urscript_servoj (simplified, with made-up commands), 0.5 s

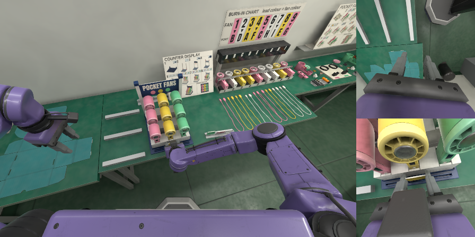R joints 69 17 64 104 -12 82 -100, 450 34 57, 68 18 -71, 26 -97 0, 49. L joints 128 103 67 135 45 134 -106, 330 380 324, 0 0 -100, -100 0 0, 46. Torso joints 835. Base. Head 0 54. Camera 123 0 761, 58 0 -81, 0 -100 0
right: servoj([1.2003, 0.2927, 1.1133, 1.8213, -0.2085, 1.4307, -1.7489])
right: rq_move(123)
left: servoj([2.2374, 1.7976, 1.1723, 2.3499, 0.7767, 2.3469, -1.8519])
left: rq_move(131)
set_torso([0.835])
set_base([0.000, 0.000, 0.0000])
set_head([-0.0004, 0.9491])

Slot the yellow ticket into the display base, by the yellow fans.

right: servoj([1.1801, 0.2829, 1.1049, 1.7876, -0.2184, 1.4066, -1.7324])
right: rq_move(150)
left: servoj([2.2374, 1.7961, 1.1706, 2.3481, 0.7777, 2.3448, -1.8508])
set_base([0.000, 0.000, -0.0004])
